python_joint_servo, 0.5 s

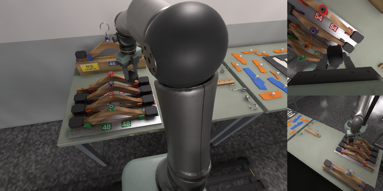R joints -39 14 -28 101 7 71 -30, 472 122 205, -7 -1 -100, 62 -78 -4, 47. Torso joints 422. Base. Camera 7 138 627, 61 -10 -79, -16 -99 0
arm.servo_j([-0.689, 0.240, -0.494, 1.763, 0.127, 1.235, -0.517])
arm.gripper.move(0.047)
torso.move(0.422)
base.move(0.000, 0.000, 0.000)

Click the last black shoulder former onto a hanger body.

arm.servo_j([-0.743, 0.409, -0.366, 1.478, 0.153, 1.305, -0.557])
arm.gripper.move(0.037)
